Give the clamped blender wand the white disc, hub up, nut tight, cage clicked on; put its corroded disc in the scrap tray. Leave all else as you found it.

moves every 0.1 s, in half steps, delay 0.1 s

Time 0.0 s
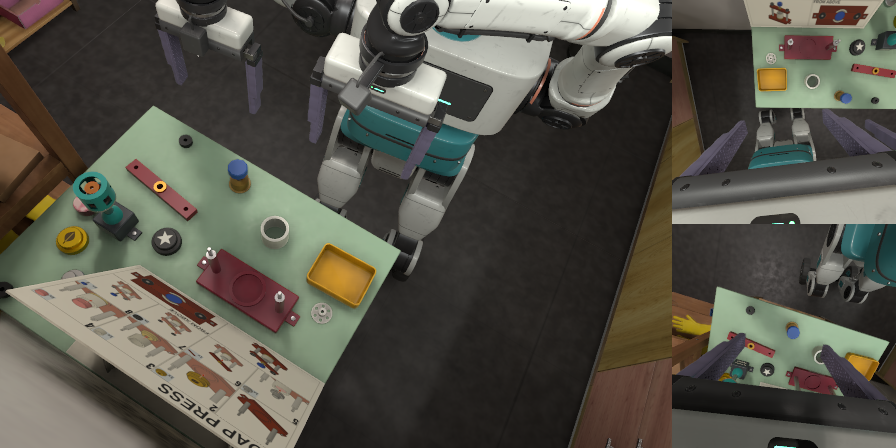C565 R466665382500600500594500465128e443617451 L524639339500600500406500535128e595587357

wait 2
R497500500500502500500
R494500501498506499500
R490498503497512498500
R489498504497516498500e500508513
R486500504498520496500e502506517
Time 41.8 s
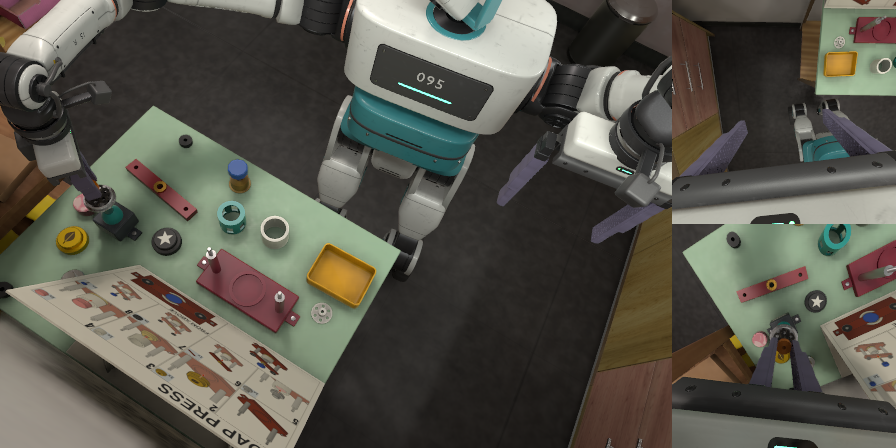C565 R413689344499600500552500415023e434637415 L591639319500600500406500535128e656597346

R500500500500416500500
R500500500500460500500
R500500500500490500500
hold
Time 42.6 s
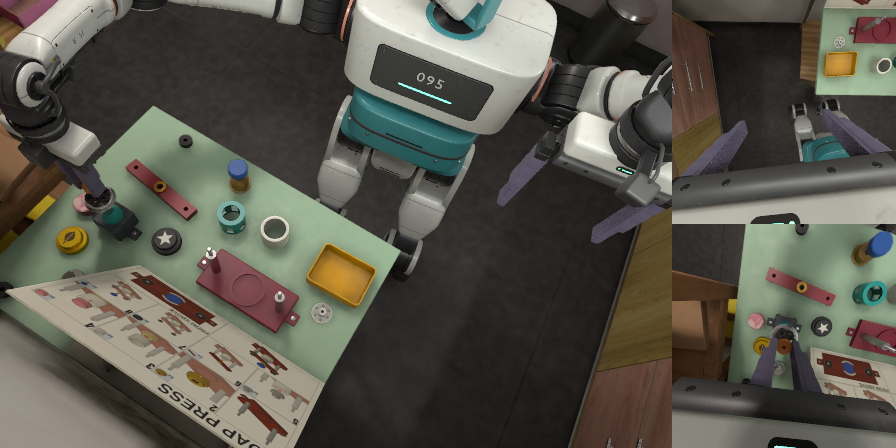C565 R413687345500600500591500458023e434636415 L591639319500600500406500535128e656597346

R537488521500510500500
R555510533500518500500
R569532542501524498500
R574546545501528498500
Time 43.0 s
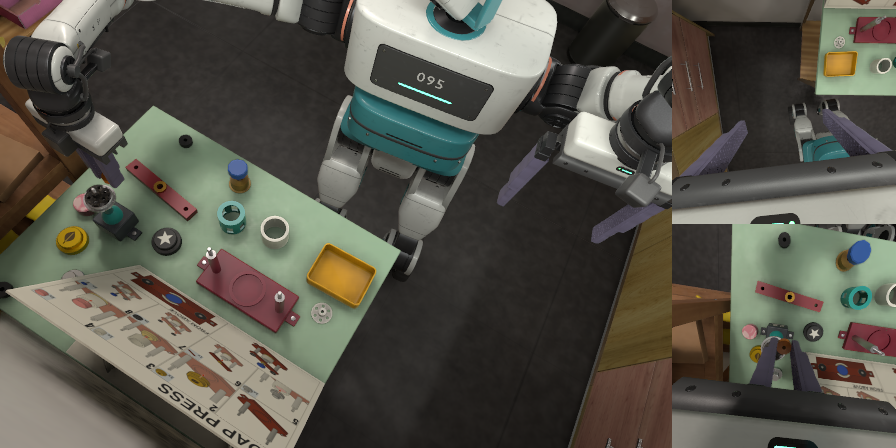C565 R423688350499600499586501448023e433638421 L591639319500600500406500535128e656597346

R574554545501532498500
R571560543500532497500
R567564540500532497500
R564570538500532497500
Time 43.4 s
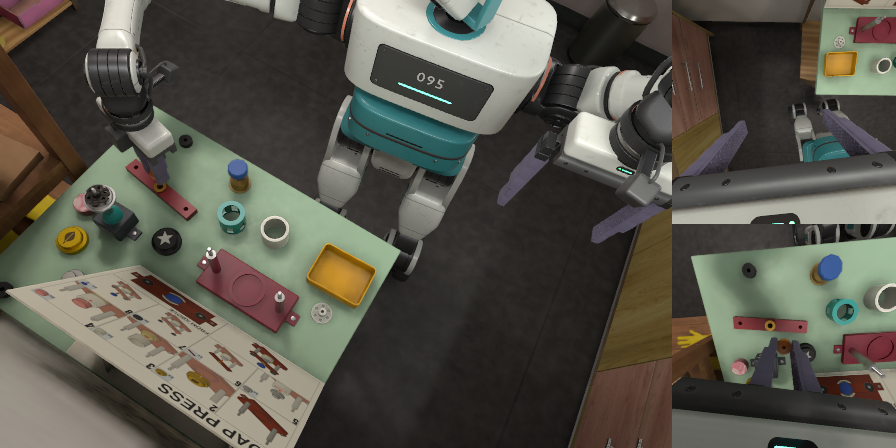C565 R440701361499600499569500428023e431645435 L591638319500600500406500535128e656597346

R560574537501530498500
R549578531501526498500
R538578523500522497500
R521566512500514497500e502506507
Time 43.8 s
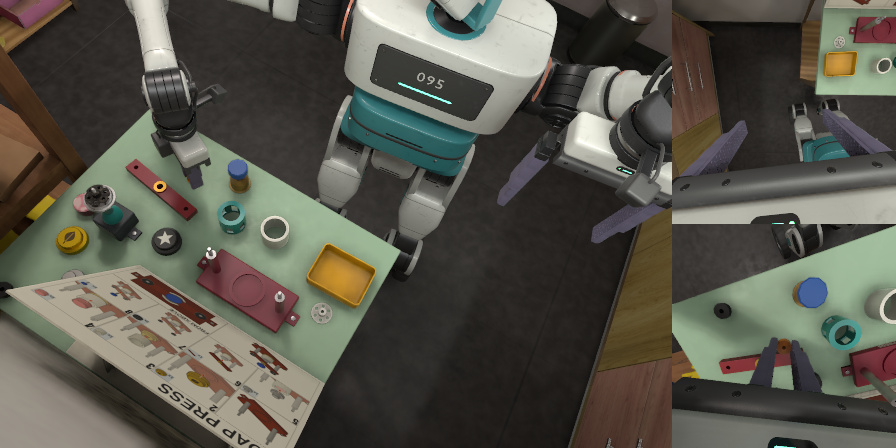C565 R451716367499600500555501416023e431648439 L591638319500600500406500535128e656597346

R506552505
R498534499
R500520500
R500508500
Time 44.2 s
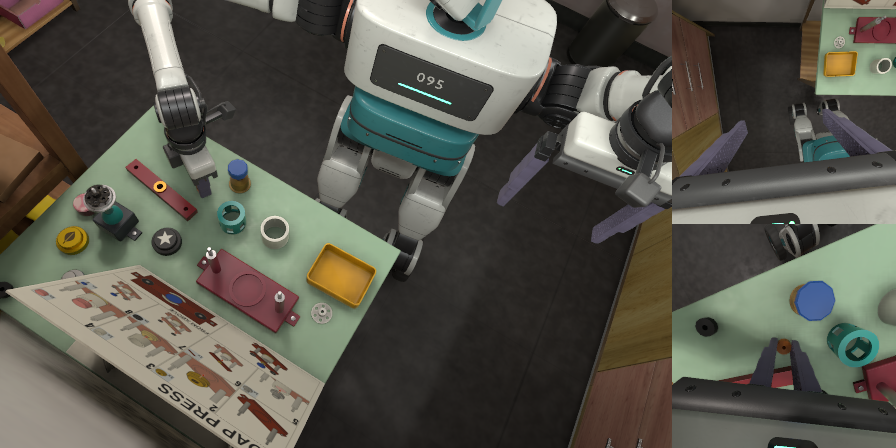C565 R452727368500600500551500414023e431650439 L591638319500600500406500535128e656597346

hold
hold
R500500500
hold
hold
hold
R500500500500500500511
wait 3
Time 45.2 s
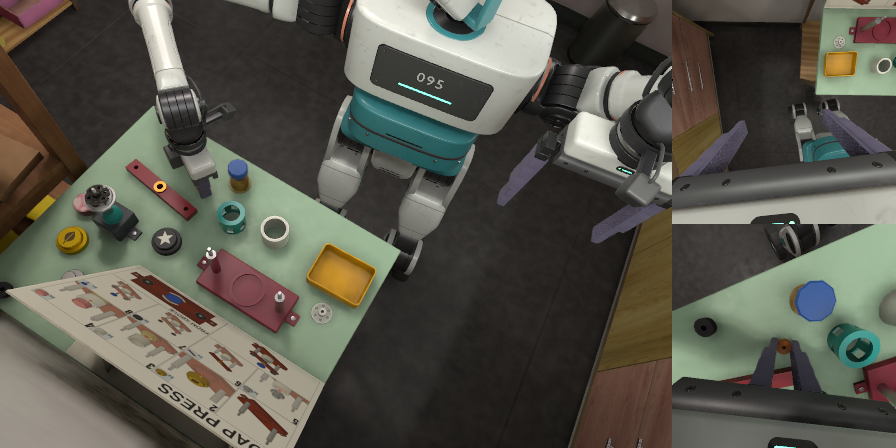C565 R452727368500600500551500414023e431650439 L591638319500600500406500535128e656597346

hold
hold
R500500500500500500505
R500492500
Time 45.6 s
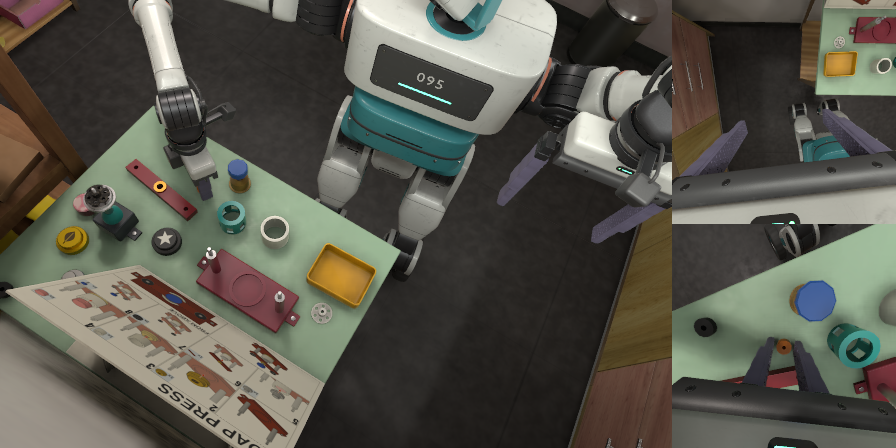C565 R452727368500600500551500414039e431650439 L591638319500600500406500535128e656597346

R498480499
R491458495
R480438490500500500497
R466426478
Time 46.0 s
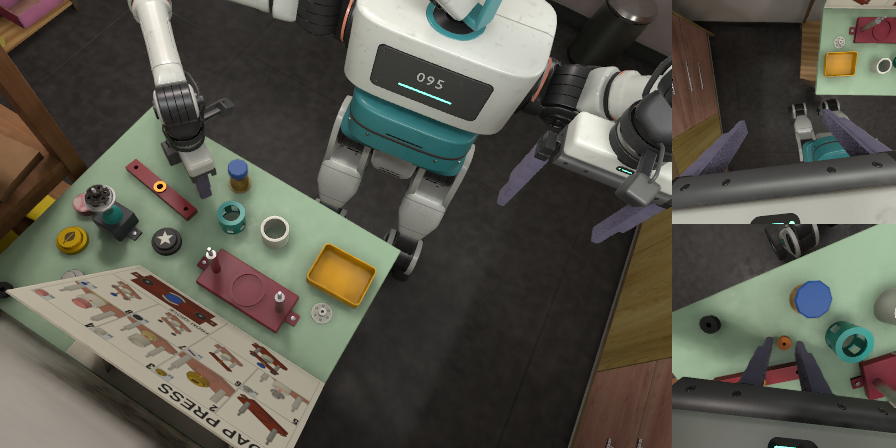C565 R451720367500600500551500414039e431649440 L591638319500600500406500535128e656597346

R452424470
R443424465
R440428463
R436432462
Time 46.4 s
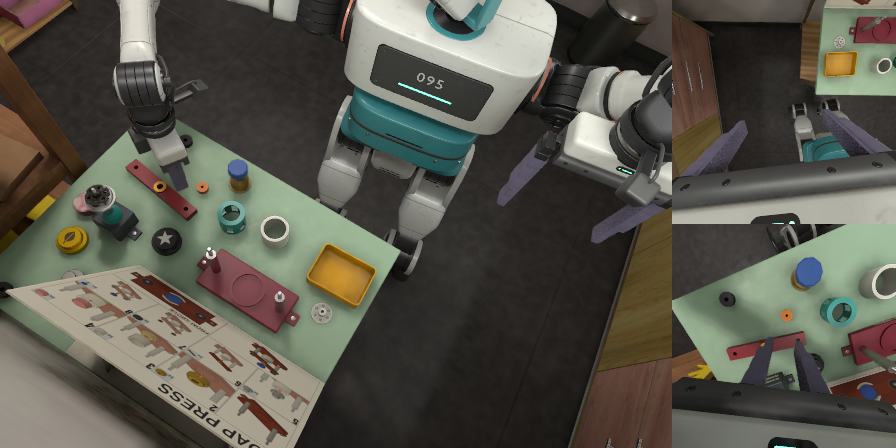C565 R440703361501600500551499414036e431644434 L591638319500600500406500535128e656597346

R433436460500500503496e503470457
R431440458e507464452
R429444457
R433456460
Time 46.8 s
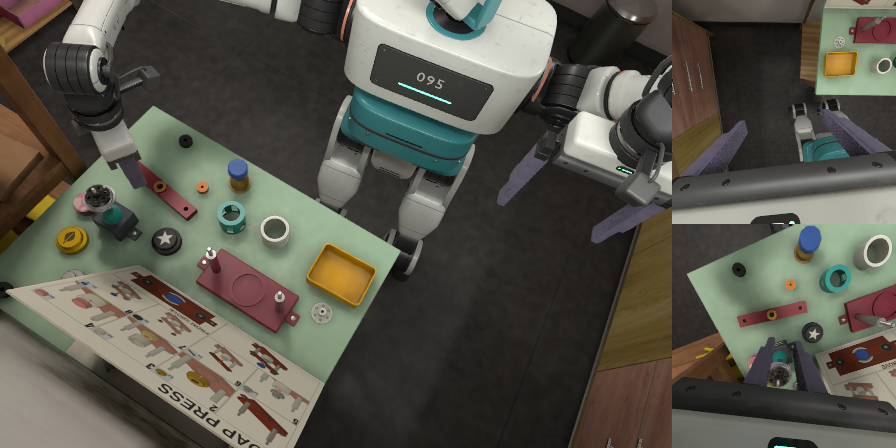C565 R425689352500600500551500414032e433638423 L591639319500600500406500535128e656597346

R440470463
R457492474
R476510486
R488514496 L500500500
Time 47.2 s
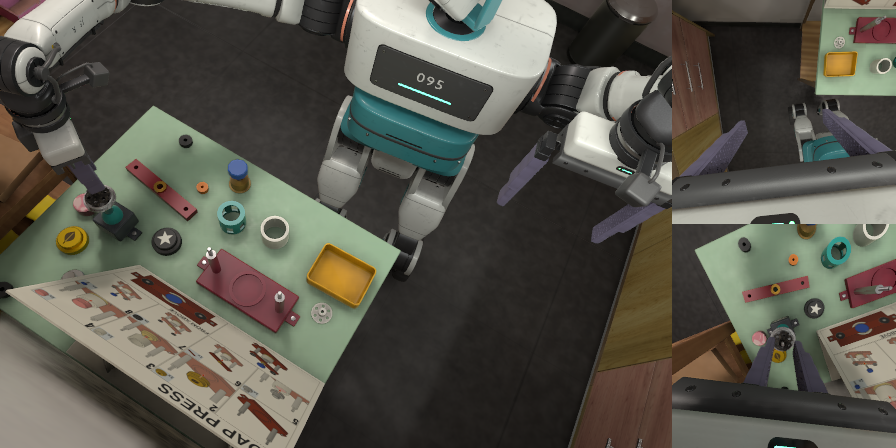C565 R414684345500600500551500414032e434635415 L591638319500600500406500535128e656597346

R496506499
hold
hold
R498508499500500500496
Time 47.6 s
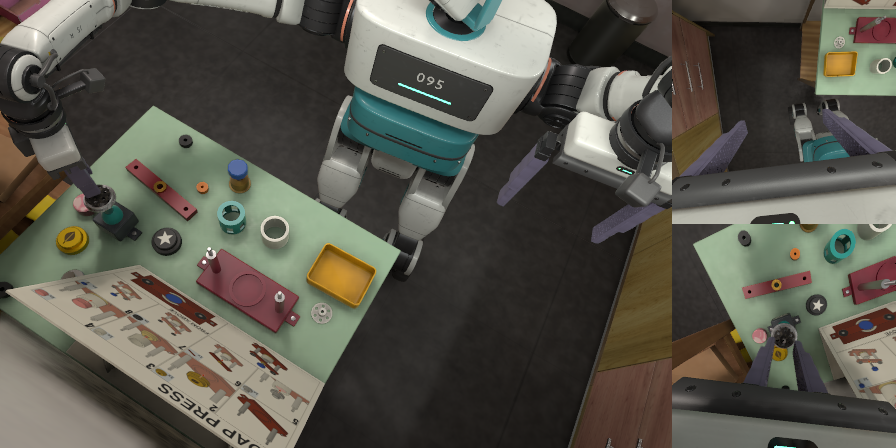C565 R413685345500600500551500414032e434636415 L591638319500600500406500535128e656597346

R498518499500500500492
R500530500
R502534501
R500530500
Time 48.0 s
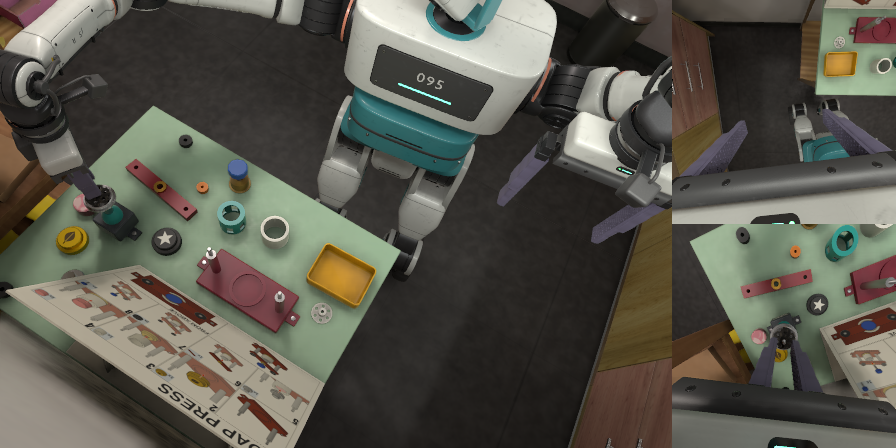C565 R413690345500600500551500414024e434638416 L591638319500600500406500535128e656597346

R500522500
hold
R500502500
R500500500500500500477
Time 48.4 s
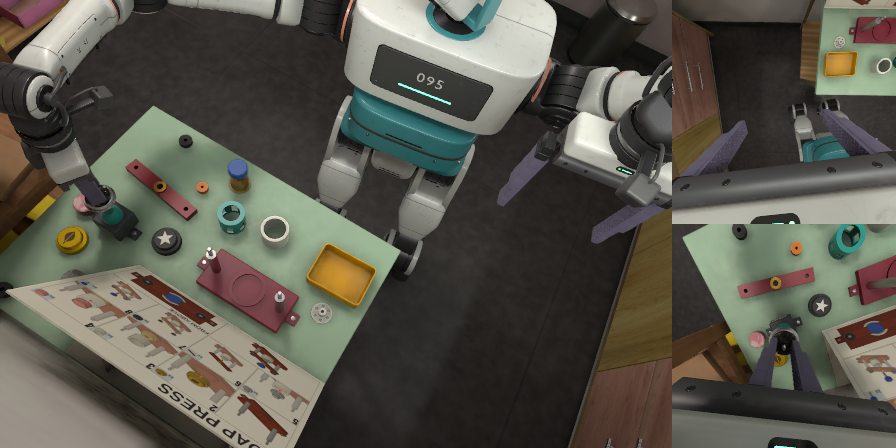C565 R413694344500600500551500414024e433639416 L591638319500600500406500535128e656597346

hold
hold
hold
hold
hold
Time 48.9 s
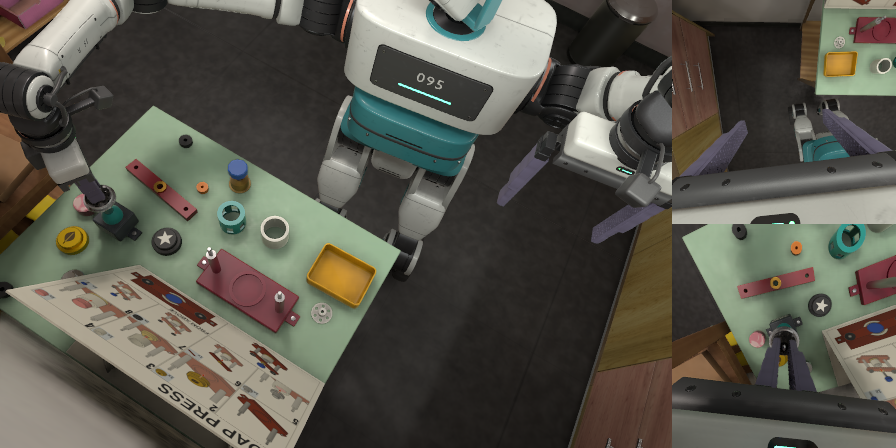C565 R413694344500600500551500414014e433639416 L591638319500600500406500535128e656597346

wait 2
R500486500
R500474500
R501456498
R507446498
R528446494
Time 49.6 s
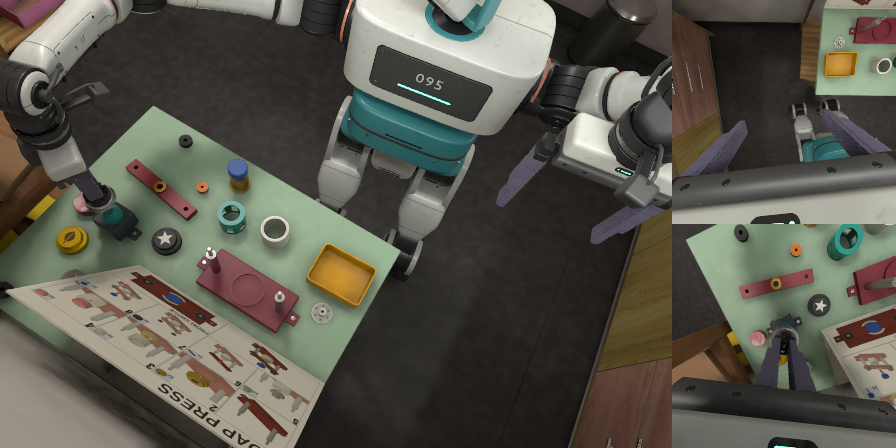C565 R413689344500600500551500414014e434637415 L591638319500600500406500535128e656597346

R556460491
R580486486
R593506482e502494497
R600512482e503494492
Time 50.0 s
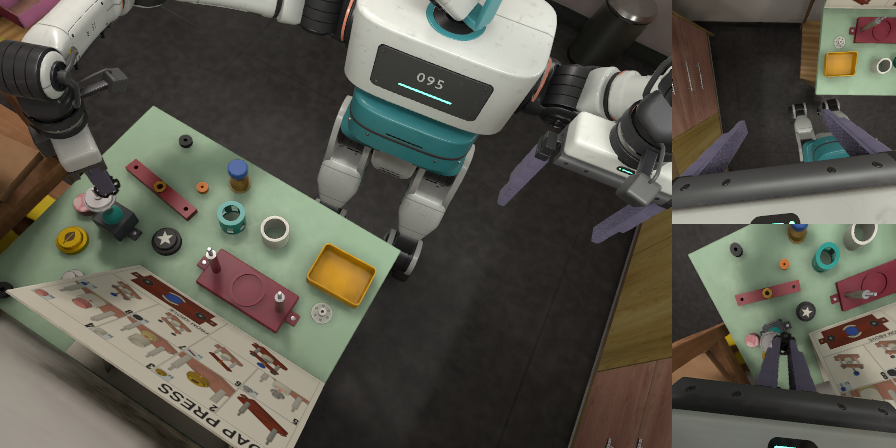C565 R427682342499600500551501414014e435634414 L591638319500600500406500535128e656597346

R603510482e506492482
R603510479e509492476
R602512481e511492470
R602514481e513494464
